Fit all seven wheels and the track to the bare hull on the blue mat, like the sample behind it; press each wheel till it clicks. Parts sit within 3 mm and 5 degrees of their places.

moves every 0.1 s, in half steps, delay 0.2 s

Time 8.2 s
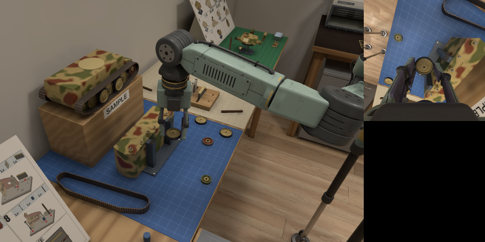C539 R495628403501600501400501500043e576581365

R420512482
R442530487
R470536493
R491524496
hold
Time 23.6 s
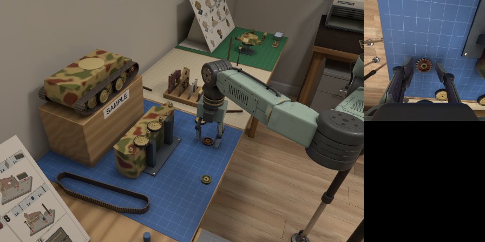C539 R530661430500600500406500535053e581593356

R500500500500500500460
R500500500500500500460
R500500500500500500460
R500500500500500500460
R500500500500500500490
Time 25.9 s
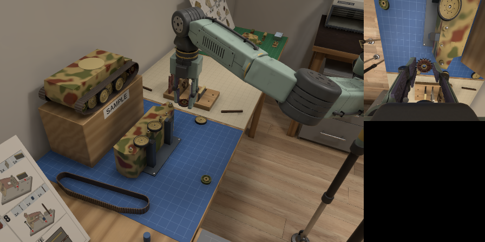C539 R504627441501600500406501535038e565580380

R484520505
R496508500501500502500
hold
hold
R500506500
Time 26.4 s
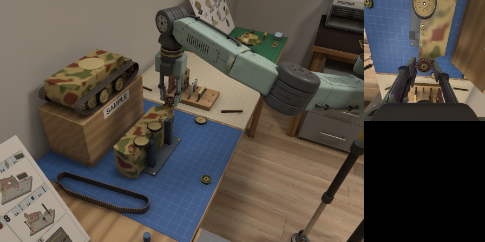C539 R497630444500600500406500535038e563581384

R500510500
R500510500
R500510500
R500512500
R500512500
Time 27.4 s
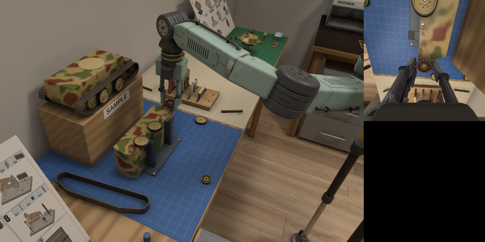C539 R497633444499600500406499535038e563583383

hold
R500514500
R500508500
R500502500
R500496500
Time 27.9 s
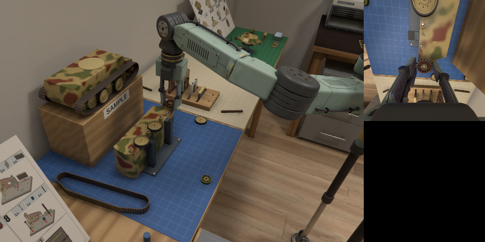C539 R497634444500600500406500535038e563584383

hold
hold
R500500500
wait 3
R500500500500500500512
hold
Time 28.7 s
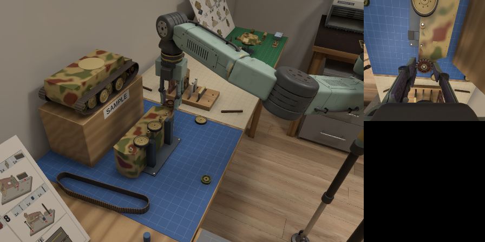C539 R497634444500600500406500535038e563584383

hold
hold
R503492501500500500510
R507470503
R518460510
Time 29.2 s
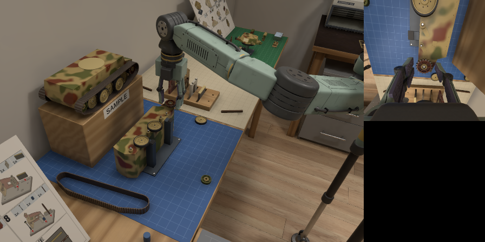C539 R497633444500600500406500535053e563583383

R543478523
R562510532
R566544534e509506480
R566568534e505516482
R563578533e500526486
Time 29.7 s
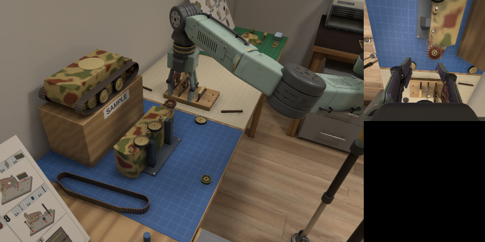C539 R509632451499600500406499535060e565581380

R560580531e499530487
R552578526e496530493
R542572521e495528496
R525560513
R510540505
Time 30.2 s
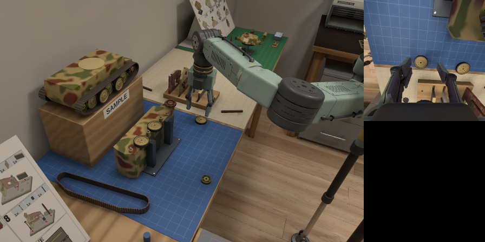C539 R524653458499600500406499535060e565589377

R503520501
hold
hold
R500506500
R500512500
R500514500
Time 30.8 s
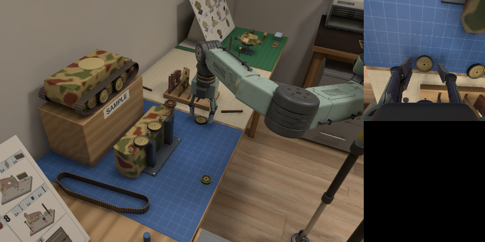C539 R526658459500600500406500535060e564592377

R498512501
hold
R500502500
R502500499500500500460
R500500500500500500460
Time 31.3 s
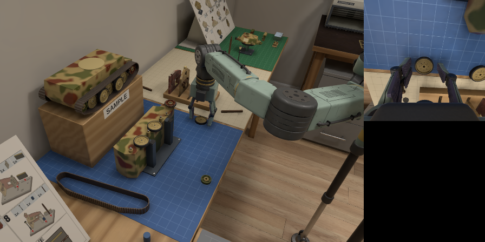C539 R525661459500600500406500535060e564593377

R500500500500500500460
R500500500500500500460
R500500500500500500460
R500500500500500500490
R500500500500500500490
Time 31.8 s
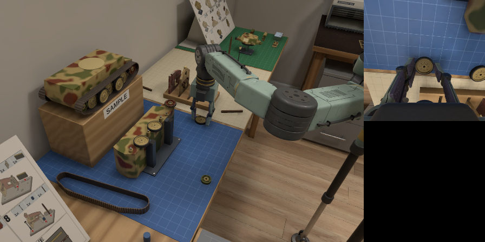C539 R526661459500600500406500535044e564593377

R500500500500500500490
hold
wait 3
R499478498
R494454494
R484430486e509464499
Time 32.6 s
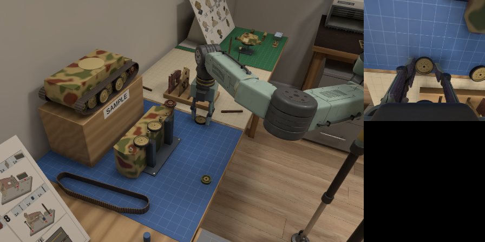C539 R525660459500600500406500535043e564592377

R474418478e511462498
R470410474e512460500
R465408470e511462503
R456412464e509466504
R449422456e506472506
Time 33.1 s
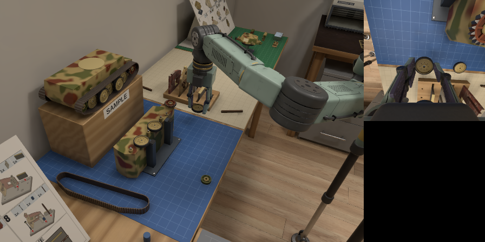C539 R520640454500600500406500535043e567583376

R438448447e502484506
R428470439e497496507
R426500438e493508507
R432520444
R450532458
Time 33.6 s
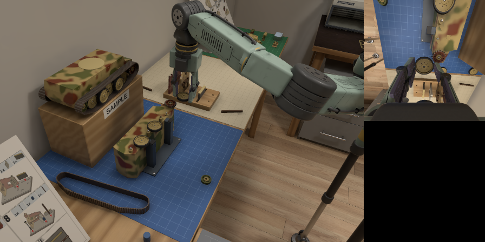C539 R504625440500600501406500535044e567580378

R473532477
R489522490
hold
hold
hold
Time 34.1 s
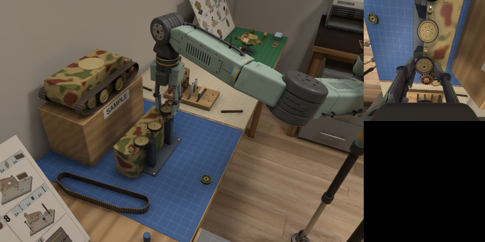C539 R494631432500600500406500535043e566584378

R500506500
R499508503
R499512503
R500512500
R502512499
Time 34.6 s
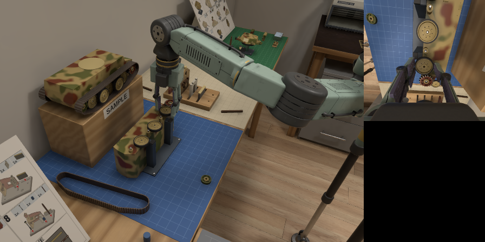C539 R494633433500600500406500535043e565584378

R500512500
R500512500
R500516500
R500520500
R500524500
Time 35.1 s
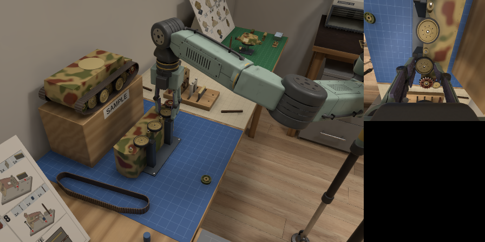C539 R495634433499600500406499535044e565585377

R500526500
R500522500
R500514500
R500506500
R501502502e499492503
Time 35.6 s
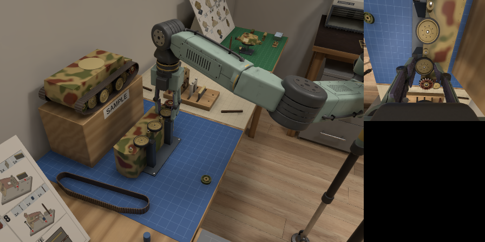C539 R494635433499600500406499535043e565586377

R501496502
hold
hold
R500500500500500500500
hold
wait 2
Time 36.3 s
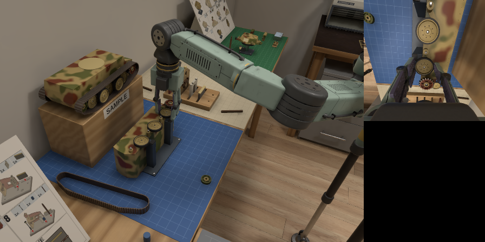C539 R494635433499600500406499535043e566585377

R500500500500500500512
hold
hold
hold
hold
hold
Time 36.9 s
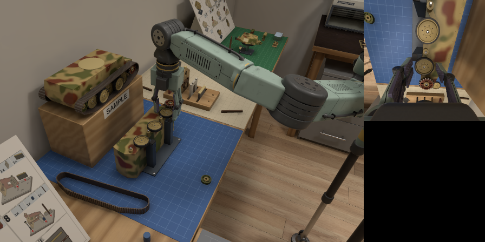C539 R494635433499600500406499535056e566585377

R502492503500500500504
R507474512499500498500
R517460527501500497500
R532464551
R540478574503500498500e494484520
R532504589505500497500e484496531
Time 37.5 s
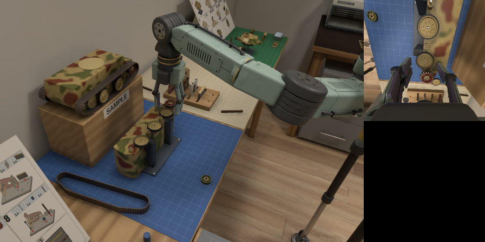C539 R497629437500600501406500535060e565582379

R514530590e474512542
R496552588506500498500e467528549
R482564580506500498500e466536552
R473572574506500498500e468542554
R472574568504500500500e472542553
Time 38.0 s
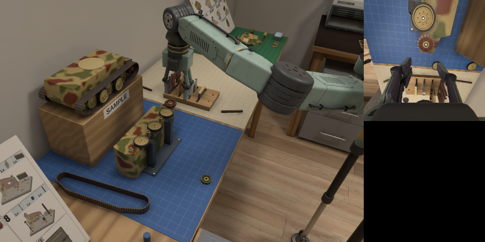C539 R501635460502600504406500535060e558586391

R473576559504500500500e478544547
R479570546504500500500
R487560527
R494540509
R497520502
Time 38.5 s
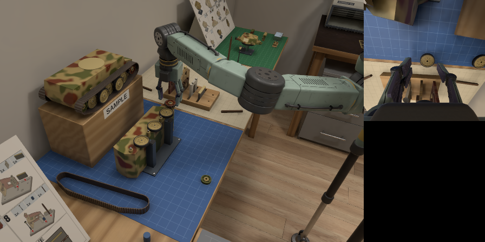C539 R495654476504600508406501535060e552597403

hold
hold
R499506498
R499512498
R499516498
